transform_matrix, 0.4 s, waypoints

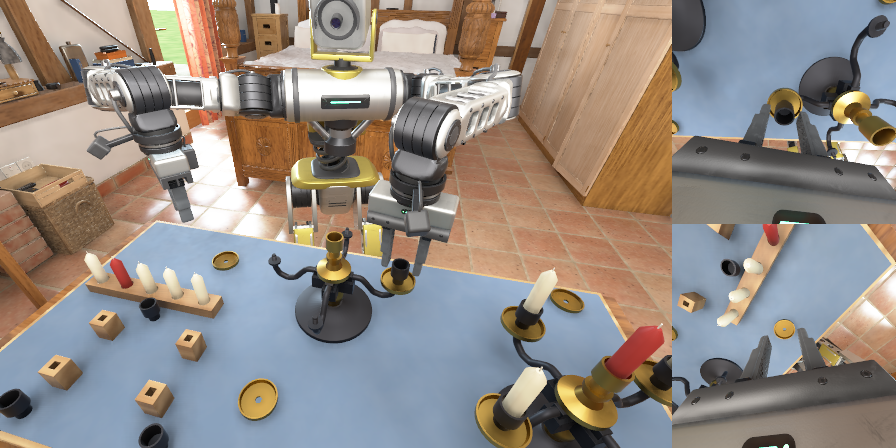R 370 -340 165, 0 0 -100, -88 -48 0, 38. L 546 28 158, 0 0 -100, -51 -86 0, 38. Base. Camera 889 -120 488, -80 10 -59, 12 99 1
right matrix: 0.483 -0.876 -0.001 0.370 -0.876 -0.483 0.002 -0.340 -0.002 0.000 -1.000 0.165; gripper: 0.038
left matrix: 0.858 -0.513 -0.003 0.546 -0.513 -0.858 0.002 0.028 -0.003 0.000 -1.000 0.158; gripper: 0.038
base: 0.000 0.000 0.000

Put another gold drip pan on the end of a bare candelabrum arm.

left matrix: 0.905 -0.424 -0.001 0.547 -0.424 -0.905 0.002 0.078 -0.002 -0.001 -1.000 0.202
